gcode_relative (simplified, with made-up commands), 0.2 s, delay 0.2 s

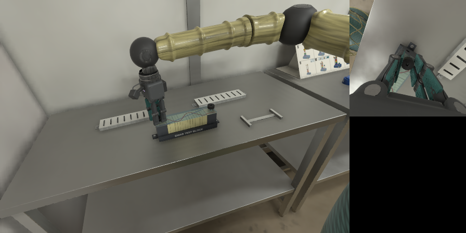R 634 309 93, -1 -1 -100, 97 25 -1, 25. Base. Camera 95 359 457, 80 -17 -57, -27 -96 -10

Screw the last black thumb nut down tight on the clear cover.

G91 G1 X0.0 Y0.0 Z0.0 A0.0 B0.0 C0.0 S0.3
